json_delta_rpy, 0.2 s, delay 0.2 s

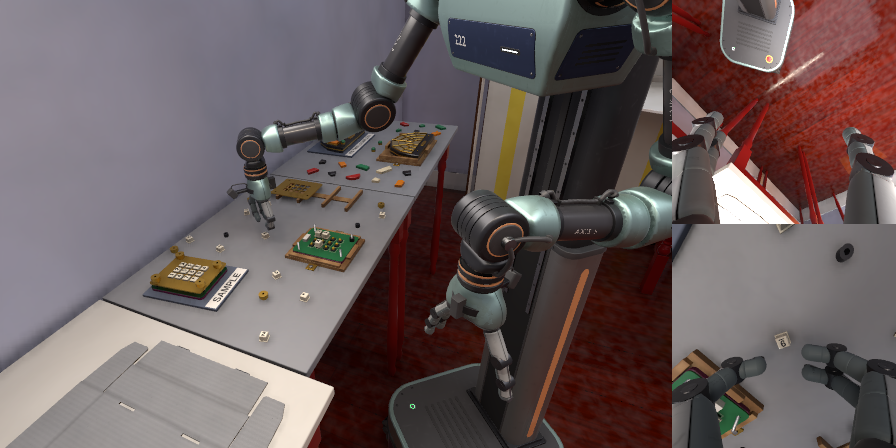R 502 -377 42, -1 0 -100, 22 -98 0, 34, tips 0 -26 129, 12 25 130, -12 25 131. L 263 250 115, 0 0 -100, -21 98 0, 126, tips 0 75 145, 12 -74 147, -12 -74 147. Base. Camera 546 602 621, -21 -82 -53, -96 28 -6

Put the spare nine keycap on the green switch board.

{"left": {"position": {"x": -0.3, "y": 0.0, "z": 0.1}}}
